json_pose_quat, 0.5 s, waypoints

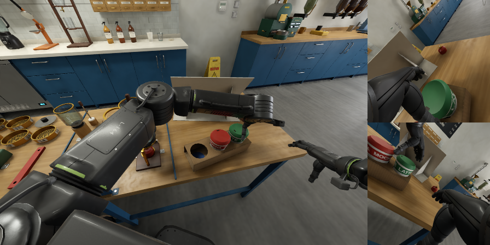R 466 -328 909, 18 10 -98, 93 30 20, 81, tips 12 -24 96, 18 103 96, 3 103 97, -10 103 94, -24 99 77. L 561 -123 936, 1 0 -100, -100 -1 -1, 81, tips 12 24 95, 18 -106 93, 3 -102 97, -10 -104 94, -24 -98 78. Base. Head 16 44. Camera 132 20 1330, 69 20 -70, 28 -96 0
{"right": {"position": [0.466, -0.328, 0.909], "rotation": [0.044, 0.583, 0.806, 0.093], "gripper": 0.081, "thumb": [0.012, -0.024, 0.096], "index": [0.018, 0.103, 0.096], "middle": [0.003, 0.103, 0.097], "ring": [-0.010, 0.103, 0.094], "little": [-0.024, 0.099, 0.077]}, "left": {"position": [0.561, -0.123, 0.936], "rotation": [0.003, -0.711, 0.703, -0.006], "gripper": 0.081, "thumb": [0.012, 0.024, 0.095], "index": [0.018, -0.106, 0.093], "middle": [0.003, -0.102, 0.097], "ring": [-0.010, -0.104, 0.094], "little": [-0.024, -0.098, 0.078]}, "base": [0.000, 0.000, 0.000], "head": [0.280, 0.767]}

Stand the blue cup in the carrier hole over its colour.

{"right": {"position": [0.466, -0.328, 0.921], "index": [0.018, 0.103, 0.095], "little": [-0.024, 0.100, 0.076]}, "left": {"position": [0.561, -0.123, 0.949], "thumb": [0.012, 0.025, 0.095], "index": [0.018, -0.103, 0.095], "middle": [0.003, -0.103, 0.097], "little": [-0.024, -0.099, 0.076]}}
